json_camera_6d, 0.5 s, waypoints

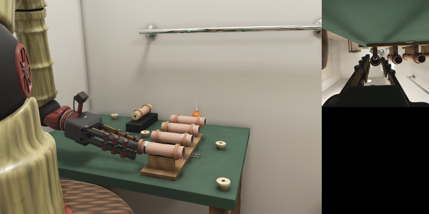R -70 97 699, 91 30 -28, 35 -25 90, 36. Camera 336, -2 -97 -26
{"arm": {"position": [-0.070, 0.097, 0.699], "rotation": [-0.201, 0.921, 0.335, 0.355, -0.250, 0.901], "gripper": 0.036}}

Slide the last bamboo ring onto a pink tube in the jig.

{"arm": {"position": [-0.056, 0.098, 0.694], "rotation": [-0.199, 0.922, 0.332, 0.352, -0.249, 0.902], "gripper": 0.026}}
